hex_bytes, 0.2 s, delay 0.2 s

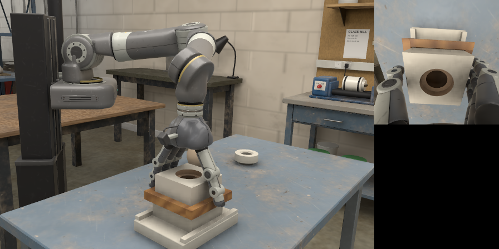R 12 350 824, 0 100 -1, -75 1 66, 152, tips 0 -92 176, 30 90 179, 0 90 178, -30 90 179. Base. Camera 459, 1 23 97, 100 -3 0

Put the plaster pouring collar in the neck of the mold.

7B68106828008008000008008008008008087F380080080080080A7F1800800800
